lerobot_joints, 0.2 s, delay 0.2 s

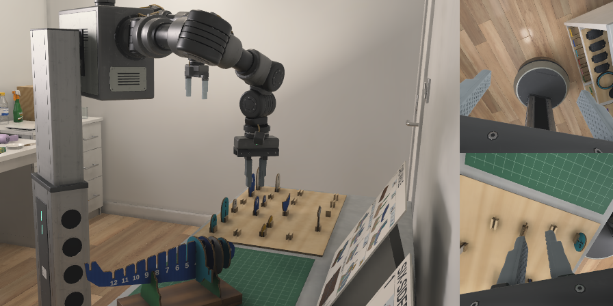R joints 85 103 -107 123 -71 -11 40, 221 -571 174, 0 0 -100, -93 37 0, 24. L joints 105 25 -99 107 -84 13 172, 500 168 333, 0 0 -100, 0 -100 0, 110. Torso joints 860. Base. Camera -604 -1583 515, 58 79 -20, 81 -59 3
{"right_j1.pos": 85.2, "right_j2.pos": 103.2, "right_j3.pos": -107.1, "right_j4.pos": 122.9, "right_j5.pos": -70.9, "right_j6.pos": -10.8, "right_j7.pos": 39.8, "right_grip.pos": 22, "left_j1.pos": 105.3, "left_j2.pos": 24.5, "left_j3.pos": -98.5, "left_j4.pos": 106.8, "left_j5.pos": -84.0, "left_j6.pos": 12.7, "left_j7.pos": 171.9, "left_grip.pos": 100, "t1.pos": 860.4, "forward.pos": 0.0, "left.pos": 0.0, "turn_left.pos": 0.0}

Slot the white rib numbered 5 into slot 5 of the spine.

{"right_j1.pos": 83.8, "right_j2.pos": 86.1, "right_j3.pos": -105.7, "right_j4.pos": 124.0, "right_j5.pos": -71.9, "right_j6.pos": -12.5, "right_j7.pos": 63.8, "right_grip.pos": 22, "left_j1.pos": 105.3, "left_j2.pos": 24.6, "left_j3.pos": -98.5, "left_j4.pos": 106.8, "left_j5.pos": -84.0, "left_j6.pos": 12.7, "left_j7.pos": 171.8, "left_grip.pos": 100, "t1.pos": 860.5, "forward.pos": 0.0, "left.pos": 0.0, "turn_left.pos": 0.0}
